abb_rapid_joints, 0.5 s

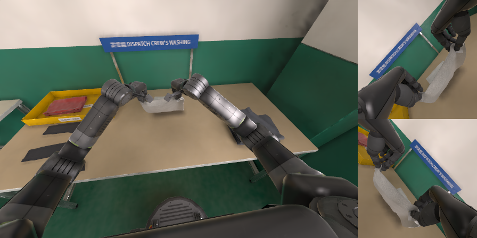R joints 54 23 -46 102 23 -75 30, 575 -70 267, 35 1 -94, 88 34 33, 0, tips 18 36 124, 22 53 126, 4 49 124, -13 48 121, -28 49 109. L joints 50 24 -40 103 23 -76 25, 576 99 266, 35 0 -94, -89 33 -33, 0, tips 10 -36 124, 21 -49 125, 2 -51 126, -13 -47 122, -28 -49 110. Torso joints 364. Base. Head -8 48. Camera 62 -11 655, 66 -9 -74, -14 -99 0
T_ROB_R: MoveAbsJ [54.0,23.1,-46.5,101.8,22.7,-74.6,30.0], vmax, fine, tool0;
T_ROB_R: g_MoveTo 0.0;
T_ROB_R: Set_thumb [18.2,36.4,124.3];
T_ROB_R: Set_index [21.8,53.0,126.5];
T_ROB_R: Set_middle [4.2,48.7,124.4];
T_ROB_R: Set_ring [-13.0,47.5,121.2];
T_ROB_R: Set_little [-27.9,48.7,109.4];
T_ROB_L: MoveAbsJ [50.1,23.7,-39.9,103.0,23.0,-75.7,24.7], vmax, fine, tool0;
T_ROB_L: g_MoveTo 0.0;
T_ROB_L: Set_thumb [10.3,-35.7,124.5];
T_ROB_L: Set_index [21.4,-48.9,125.2];
T_ROB_L: Set_middle [2.3,-51.2,126.0];
T_ROB_L: Set_ring [-12.8,-47.1,122.0];
T_ROB_L: Set_little [-28.0,-49.2,109.6];
Set_torso [363.9];
Set_base [0.0,0.0,0.0];
Set_head [-8.0,47.9];

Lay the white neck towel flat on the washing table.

T_ROB_R: MoveAbsJ [53.9,23.2,-46.4,102.2,22.8,-74.8,30.1], vmax, fine, tool0;
T_ROB_R: Set_thumb [19.6,68.9,108.3];
T_ROB_R: Set_index [18.6,29.2,115.5];
T_ROB_R: Set_middle [4.6,41.6,119.9];
T_ROB_R: Set_ring [-12.9,47.4,121.1];
T_ROB_R: Set_little [-27.8,48.6,109.4];
T_ROB_L: MoveAbsJ [50.1,23.8,-39.9,103.4,22.9,-75.9,24.8], vmax, fine, tool0;
T_ROB_L: Set_thumb [19.6,-70.1,108.4];
T_ROB_L: Set_index [18.5,-30.1,115.5];
T_ROB_L: Set_middle [4.6,-40.7,120.4];
T_ROB_L: Set_ring [-12.8,-47.0,122.0];
T_ROB_L: Set_little [-27.9,-49.8,109.5];
Set_base [-7.7,0.1,0.1];
Set_head [-7.9,47.9];
